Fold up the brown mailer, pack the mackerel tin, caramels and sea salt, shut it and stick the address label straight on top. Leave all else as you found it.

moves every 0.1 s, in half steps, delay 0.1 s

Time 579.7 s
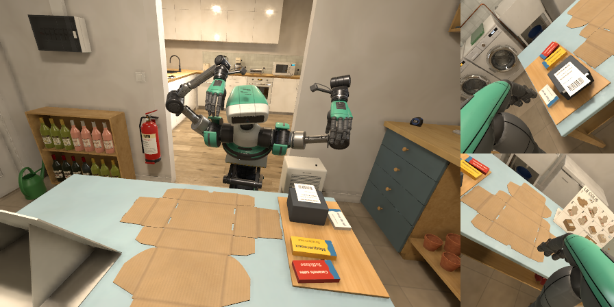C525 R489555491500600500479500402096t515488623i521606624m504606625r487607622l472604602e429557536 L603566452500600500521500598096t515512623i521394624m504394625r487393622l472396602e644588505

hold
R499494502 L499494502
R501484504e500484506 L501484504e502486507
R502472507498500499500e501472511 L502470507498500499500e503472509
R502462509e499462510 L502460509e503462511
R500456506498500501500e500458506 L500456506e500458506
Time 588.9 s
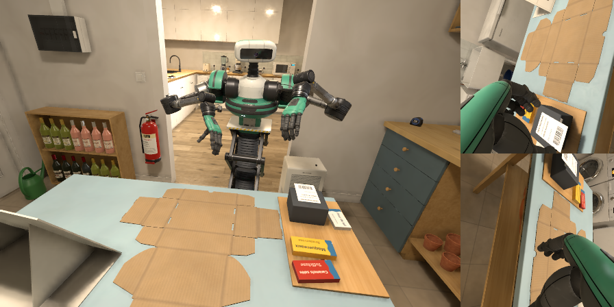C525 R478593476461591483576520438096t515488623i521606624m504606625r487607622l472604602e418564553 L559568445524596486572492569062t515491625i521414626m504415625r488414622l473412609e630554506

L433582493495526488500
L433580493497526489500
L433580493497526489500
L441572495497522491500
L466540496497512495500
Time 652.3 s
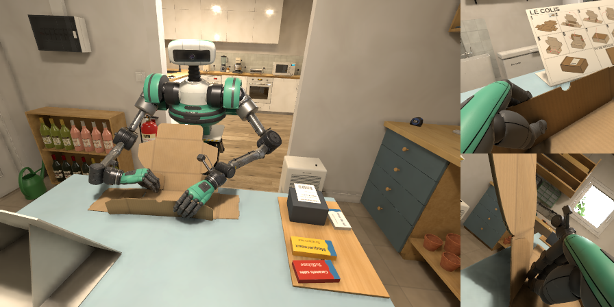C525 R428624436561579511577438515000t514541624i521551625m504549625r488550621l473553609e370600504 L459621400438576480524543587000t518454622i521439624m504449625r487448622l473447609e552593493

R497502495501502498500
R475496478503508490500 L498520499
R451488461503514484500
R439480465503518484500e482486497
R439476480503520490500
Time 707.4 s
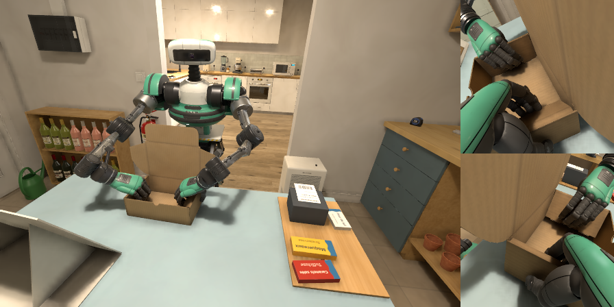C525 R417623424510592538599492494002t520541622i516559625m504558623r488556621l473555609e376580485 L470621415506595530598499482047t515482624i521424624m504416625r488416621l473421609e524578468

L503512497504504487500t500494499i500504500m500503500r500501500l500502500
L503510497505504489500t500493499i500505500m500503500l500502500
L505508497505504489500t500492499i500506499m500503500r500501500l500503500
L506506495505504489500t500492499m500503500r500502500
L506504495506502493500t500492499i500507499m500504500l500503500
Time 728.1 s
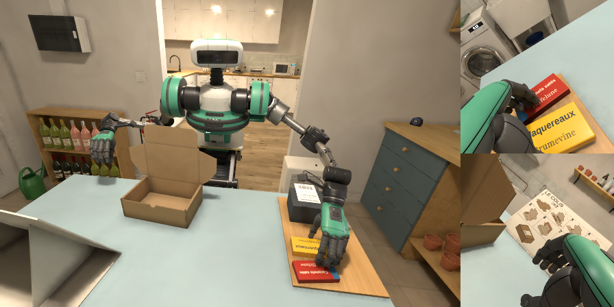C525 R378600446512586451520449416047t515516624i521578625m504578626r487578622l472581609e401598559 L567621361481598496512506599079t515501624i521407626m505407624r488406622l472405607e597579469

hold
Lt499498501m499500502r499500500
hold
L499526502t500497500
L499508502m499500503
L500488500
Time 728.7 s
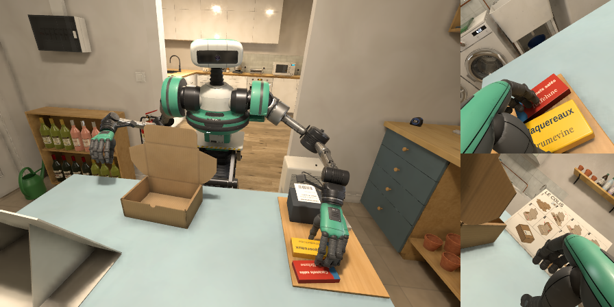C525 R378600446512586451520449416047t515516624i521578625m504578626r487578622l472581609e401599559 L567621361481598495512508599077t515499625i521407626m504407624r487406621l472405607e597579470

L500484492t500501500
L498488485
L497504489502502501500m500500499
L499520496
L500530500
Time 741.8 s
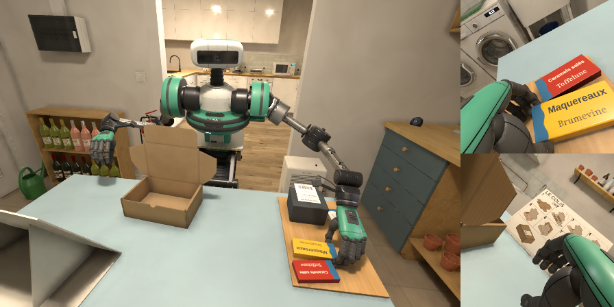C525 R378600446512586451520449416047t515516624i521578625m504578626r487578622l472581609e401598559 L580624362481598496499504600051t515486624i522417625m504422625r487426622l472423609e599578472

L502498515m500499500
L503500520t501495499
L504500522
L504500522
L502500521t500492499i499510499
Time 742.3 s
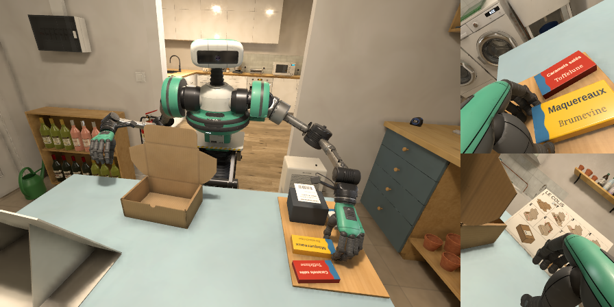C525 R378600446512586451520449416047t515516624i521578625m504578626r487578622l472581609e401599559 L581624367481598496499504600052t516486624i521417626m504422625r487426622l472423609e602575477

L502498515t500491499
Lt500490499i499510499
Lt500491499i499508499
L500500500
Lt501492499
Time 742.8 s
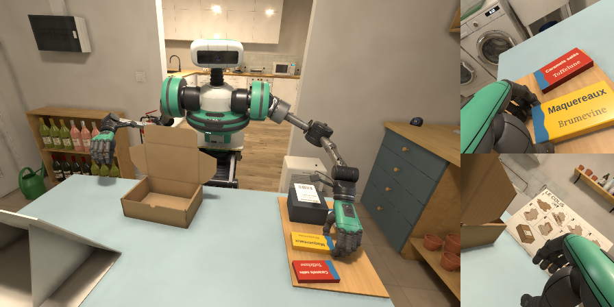C525 R378600446512586451520449416047t515516624i521578625m504578626r487578622l472581609e401599559 L581624369481598496499504600052t515486624i521417625m503421625r487426622l472423609e604574479

Lt500496500i500504500
Lt500501500i500500501
Li500499500m500499500r500499500l500499500
Lt500502500i500499500m500498500r500498500l500498500
Lt500502500i500498500m500497500r500497500l500497500
Lt500504500i500497500m500496500r500496500l500496500
Lt500508500i500493500m500489500r500487500l500487499
Li500495500r500487500l500488499
Li500498500m501494500
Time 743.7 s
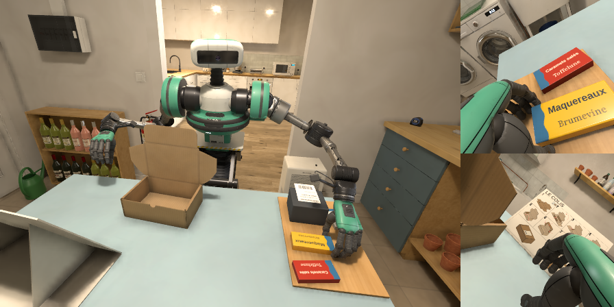C525 R378600446512586451520449416047t515516624i521578625m504578626r487578622l472581609e401599559 L581624369481598496499504600067t515493624i521410626m503413625r487416622l472413609e604574479

Lm501499500
hold
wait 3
L491498502500502500500
L480500503500506500500
L472500504500508500500
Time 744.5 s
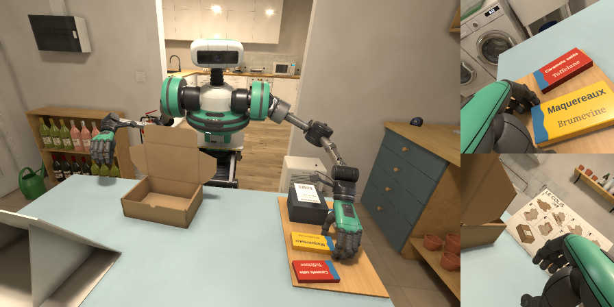C525 R378600446512586451520449416047t515516624i521578625m504578626r487578622l472581609e401599559 L580624369481598496501504600071t515496624i521410626m504410625r487410622l472408608e603575478

L470500504500510500500
L470500504500510500500
L470500504500510500500
L472500504500510500500
L472500504500510500500
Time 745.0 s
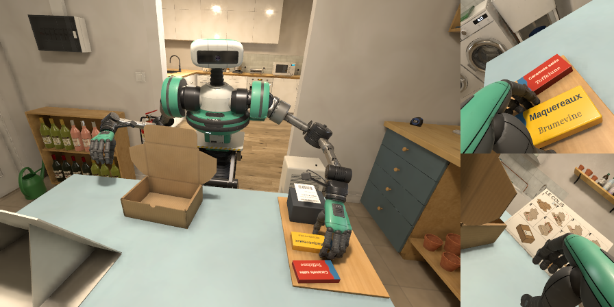C525 R378600446512586451520449416047t515516624i521578625m504578626r487578622l472581609e401599559 L572624370481598498510504599071t515496624i521410626m504410625r487410622l472408608e602576478

L479500502
L489500501
hold
hold
Lt500498500i500499499l501502501
Lt500494500i500503499m500505500r500505500l500509501
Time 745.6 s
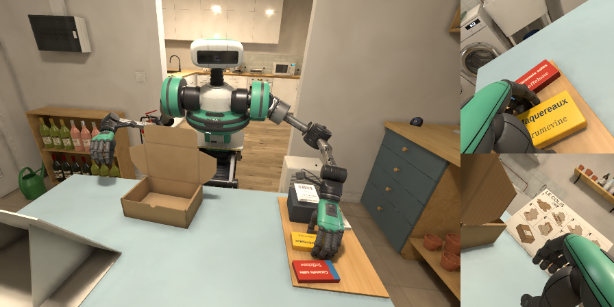C525 R378600446512586451520449416047t515516624i521578625m504578626r487578622l472581609e401599559 L568624371481598499513504599071t515496624i521410626m504410625r487410622l472408608e602577477

Li500504500l500508501
Lt500494500i500506500m500505500r500505500
Lt500495500i500506500m500505500r500505500l500499500
Lt500495500i500505500m500505500r500505500
Lt500495500i500506500m500505500r500505500
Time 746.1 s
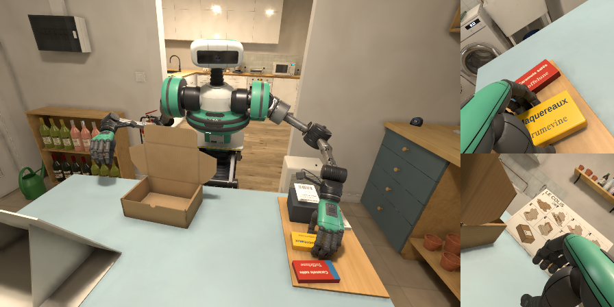C525 R378600446512586451520449416047t515516624i521578625m504578626r487578622l472581609e401599559 L569624371481598499513504599058t515489624i521417625m504417625r487417622l472415609e602577477

Lt500500501i500505500m500501500r500505500
Lt500495500i500501500r500501500
L500500500t500487499i500504500m500502500r500501500
Lt501479497i499508499m500505499r500502500
Lt501478497i499510499
Lt501478497i500512499m500507499
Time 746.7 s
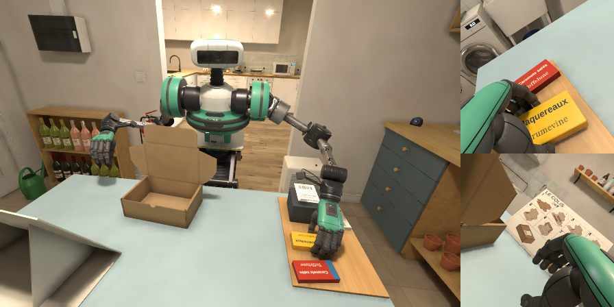C525 R378600446512586451520449416047t515516624i521578625m504578626r487578622l472581609e401599559 L569624371481598499513504599053t515487624i521419625m504419625r487419622l472415609e602577477

L500484500
L500460500r501504499
L501442498
L500438500
L500454500
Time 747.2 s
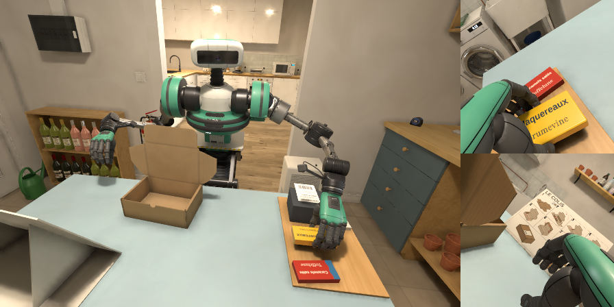C525 R378600446512586451520449416047t515516624i521578625m504578626r487578622l472581609e401599559 L569614370481598499513504599053t516487625i521419625m504419625r488420622l472415609e603573477

L500478500
hold
hold
hold
L498498499500502500500e507482498
Le513464500
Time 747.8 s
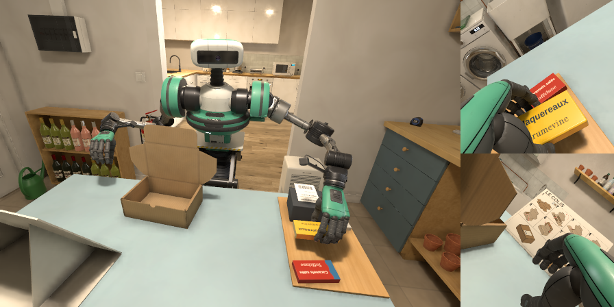C525 R378600446512586451520449416047t515516624i521578625m504578626r487578622l472581609e401599559 L568611370481598499513504599053t516487625i521419625m504419625r488420622l472415609e604571476

Le513456498
Le511458497
Le509464498
Le507468498
Le505470497
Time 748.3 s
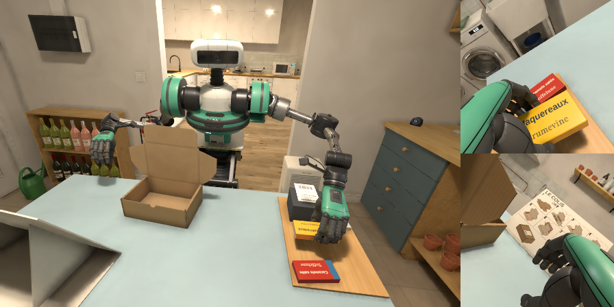C525 R378600446512586451520449416047t515516624i521578625m504578626r487578622l472581609e401598559 L568612370481598499514504599053t516487625i521419625m504419625r488420622l472415609e607561475

Lt499479497r500503500e504476499
Le503476497
Le503476497
Le502474499
hold
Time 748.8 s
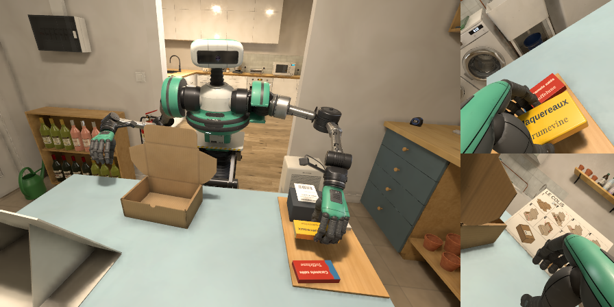C525 R378600446512586451520449416047t515516624i521578625m504578626r487578622l472581609e401599559 L568612370481598499514504599053t515487625i521420625m504419625r487419622l472415609e607554475

Le501480498
Le501476498
Le501476498
Le499480496
Le499480496
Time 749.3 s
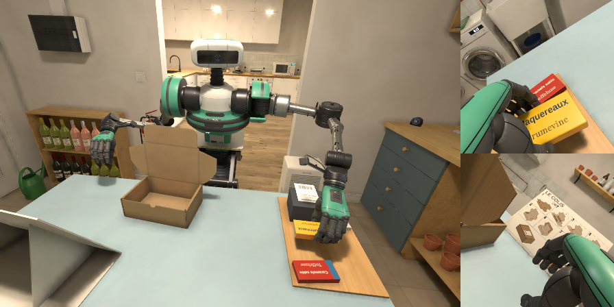C525 R378600446512586451520449416047t515516624i521578625m504578626r487578622l472581609e401599559 L569612370481598499514504599053t515487625i521420625m504419625r487419622l472415609e607549474

Le498480493
Lt501478497e499480498
hold
L501498502
hold
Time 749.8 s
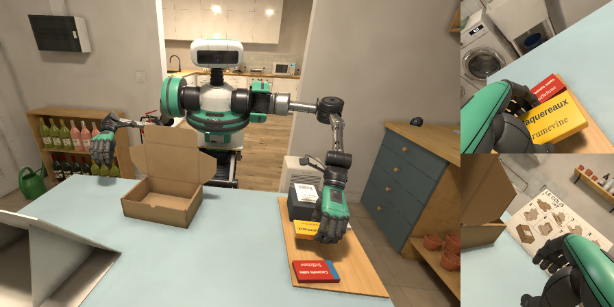C525 R378600445512586451520449416047t515516624i521578625m504578626r487578622l472581609e401598559 L569612370481598499514504599053t515487625i521420625m504419625r487419622l472415609e607545473

L500498500
hold
L498490499
L493450502500504500500
L482414505500512500500
L454426514500530500500
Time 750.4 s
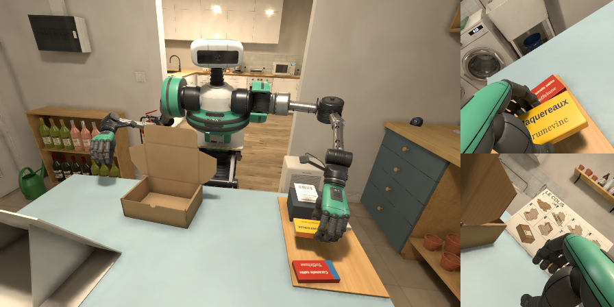C525 R378600445512586451520449416047t515516624i521578625m504578626r487578622l472581609e401598559 L567605371480598499516504599053t515487625i521420625m504419625r487419622l472415609e608544474

L425462520500546500500e491486481
L410486523500554500500e484488468
L410494523500554500500e482492468
L412498524502554501500
L410496523502556501500
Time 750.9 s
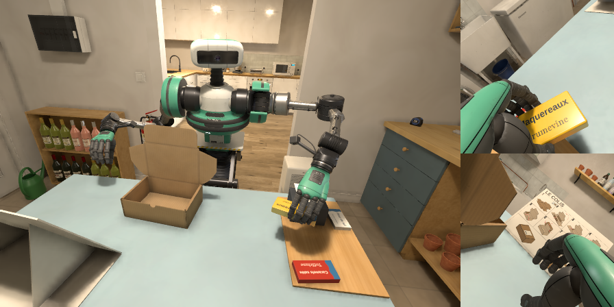C525 R378600445512586451520449416047t515516624i521578625m504578626r487578622l472581609e401598559 L547597377483598508556504583053t515487625i521420625m504419625r487419622l472415609e604542467

L409498525500556500500
L409498525500554500500
L409496525502554501500e457496448
L410496523501554502500e451496446
L410496523499554502500e447502447
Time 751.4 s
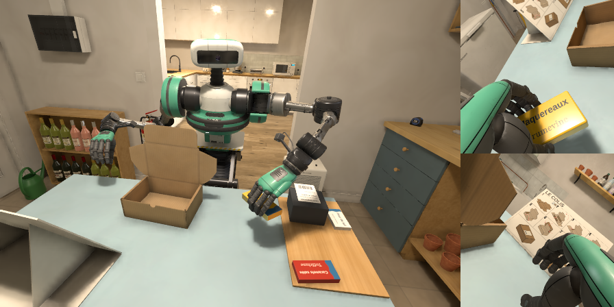C525 R378600445512586451520449416047t515516624i521578625m504578626r487578622l472581609e401598559 L523596384489598516590503543053t515487625i521420625m504419625r487419622l472415609e593542453

L409498525500554500500e441508447
L407496525500554500500e430504446
L407496527500552500500e424502448
L404498530500550500500e420506453
L399498531500546500500e414506458
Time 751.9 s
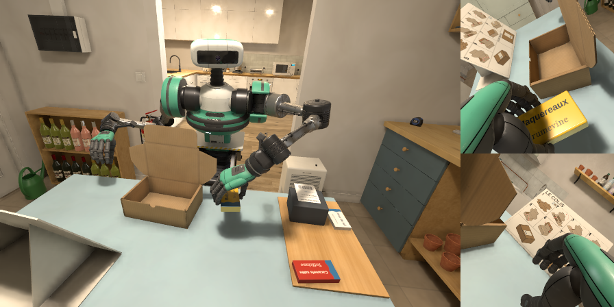C525 R378600445512586451520449416047t515516624i521578625m504578626r487578622l472581609e401598559 L498596390498598519600503494053t515487625i521420625m504419625r487419622l472415609e574543439

L394500533500532500500e418502466
L391500537499514502500e430496475
L391502539499504502500e435498481
L392502541e436500485
L393504539t502478496r500503500e433500488
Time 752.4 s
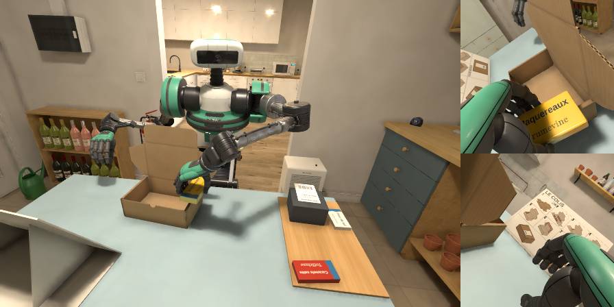C525 R378600446512586451520449416047t515516624i521578625m504578626r487578622l472581609e401598559 L469597400502598519596504474053t515487625i521420625m504419625r487419622l472415609e554543432

L391504539e426500491
L391504539e422500496
L395510538e419506499
L418540530e432520503
L446576522
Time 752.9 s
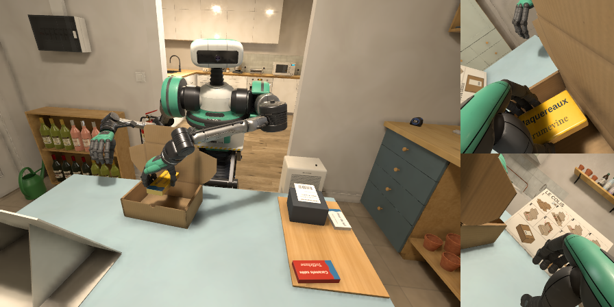C525 R378600446512586451520449416047t515516624i521578625m504578626r487578622l472581609e401598559 L440599410502598520596503474053t516487625i521419626m504419625r487419622l472415609e533545431

L474600509
L493606502
L502576499
L502540499t500479497e493516502
L501522498
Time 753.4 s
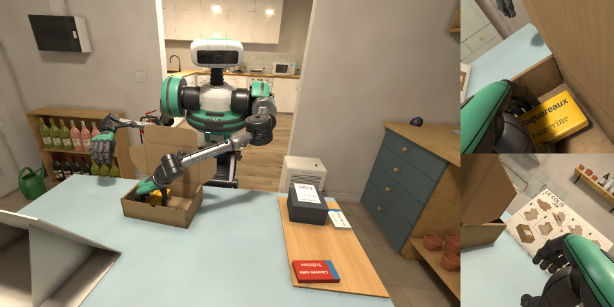C525 R378600445512586451520450416047t515516624i521578625m504578626r487578622l472581609e401598559 L435622412501598520597504474053t516487625i521419626m504419625r487419622l472415609e527557433

L500516500
L502510501
hold
hold
hold
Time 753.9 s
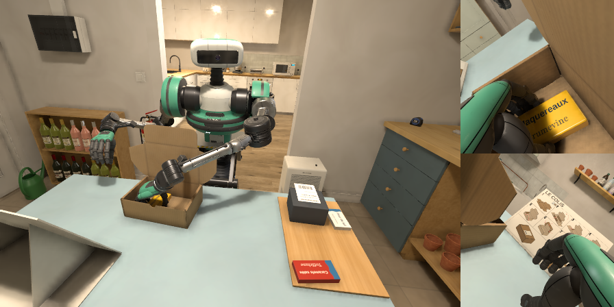C525 R378600446512586451520449416047t515516624i521578625m504578626r487578622l472581609e401598559 L435625412501598519597504474055t516489625i521419626m504419626r487419622l472415609e527558433

hold
L500500500t499489499i500506500m500503500r500502500
Lt499500500i500501500m500501500r500501500
Lt500501500i500499500m500499500r500499500l500499500
Lt500501500i500498500m500498500r500498500l500498500
Lt500501500i500498500m500497500r500497500l501500500
Lt500502500i500497500m500497500r500497500l501499500
Lt500509500i500492500m500492500r500492500l500492498
Lt499512500i500492500m500492500r500491500l499491498
Lt499511499l499495498
Lt499507499
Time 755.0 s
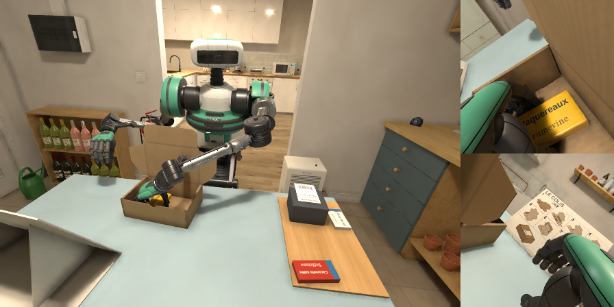C525 R378600446512586451520449416047t515516624i521578625m504578626r487578622l472581609e401598559 L435625412501598519597504474074t516499625i521409626m504409626r487409622l472406607e527558433

Lt500500499
L500498500t500497500l500498499
L500478500
L500446500
L501422498
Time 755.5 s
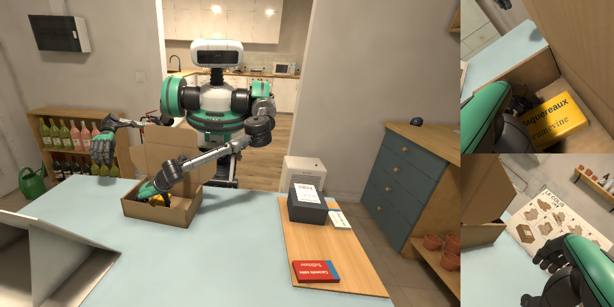C525 R378600445512586451520449416047t515516624i521578625m504578626r487578622l472581609e401598559 L435622412501598519597504475076t515499624i521408626m504408626r487408622l473410609e528556432

L501416498e507454492
L515420490e516454494
L543428473e537462494
L575444464500500500500e560472495
L603474462e584486500
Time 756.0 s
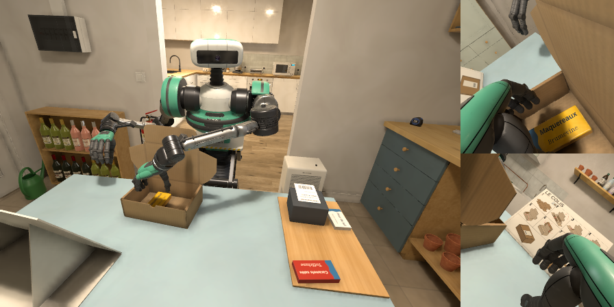C525 R378600446512586451520449416047t515516624i521578625m504578626r487578622l472581609e401599559 L441601408501598519597504475076t515499624i521408626m504408626r487407622l473410609e537545431

L618488462498500499500e593490504
L623496463498498499500e593498509
L623496463e589500516
L621498463498498499500e580500519
L620498460498490499500e577500523
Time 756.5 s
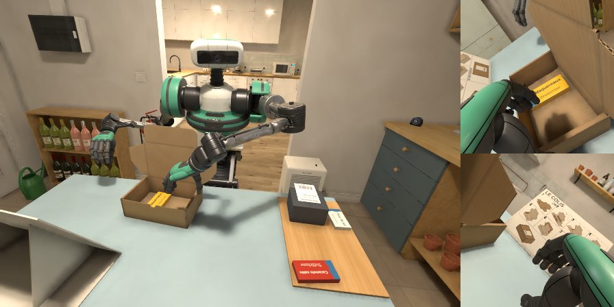C525 R378600446512586451520449416047t515516624i521578625m504578626r487578622l472581609e401598559 L473599398500599517597504476076t515499624i521408626m504408626r487407622l473410609e561544434

L618498453500476500500e577500529
L613496448502460501500e577496535
L602496445502446501500
L593498446501438498500
L589498445501436498500
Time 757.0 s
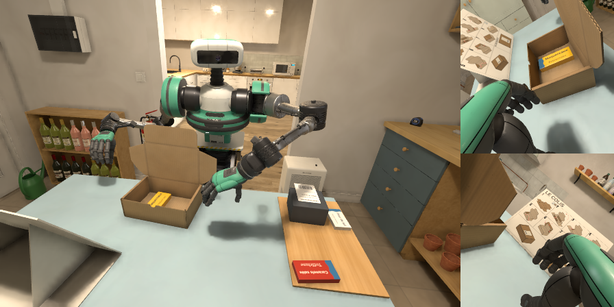C525 R378600446512586451520449416047t515516624i521578625m504578626r487578622l472581609e401599559 L503598385494599516599505510076t515499624i521408626m504408626r487407622l473410609e581543443

L589498445500436500500e549488538
L589498445500436500500e542484535
L589496447500436500500
L589496447500438500500
L589498447500438500500
